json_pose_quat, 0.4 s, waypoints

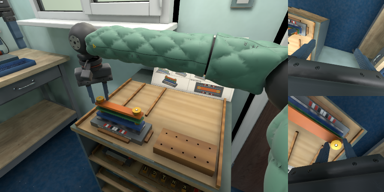R 654 152 126, 0 0 -100, -68 74 0, 38. L 589 404 324, 0 0 -100, 0 100 0, 110. Base. Camera 309 -170 431, 76 32 -56, 37 -93 -3
{"right": {"position": [0.654, 0.152, 0.126], "rotation": [0.002, 0.364, -0.931, 0.001], "gripper": 0.038}, "left": {"position": [0.589, 0.404, 0.324], "rotation": [0.001, 0.000, -1.000, 0.001], "gripper": 0.110}, "base": [0.000, 0.000, 0.000]}

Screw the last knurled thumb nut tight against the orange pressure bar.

{"right": {"position": [0.654, 0.153, 0.126], "rotation": [0.001, 0.364, -0.931, -0.003], "gripper": 0.016}, "left": {"rotation": [0.001, 0.000, -1.000, 0.000]}}
